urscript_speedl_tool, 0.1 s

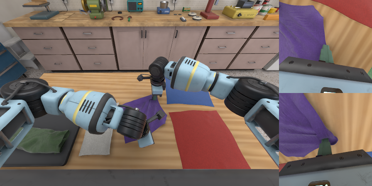R 87 482 388, 1 100 -1, 1 1 100, 0. L 42 480 183, 30 93 22, 26 14 -95, 0. Base. Head 0 49. Camera 1357, 0 75 66, 100 0 0

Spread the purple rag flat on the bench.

speedl(in_tool([0.013, 0.048, 0.000, 0.00, 0.00, 0.00]), a=5) # right
rq_move(255) # right
speedl(in_tool([0.000, 0.000, 0.000, 0.00, 0.00, 0.00]), a=5) # left
rq_move(254) # left
set_base([0.000, 0.000, 0.00])
set_head([0.00, 0.00])
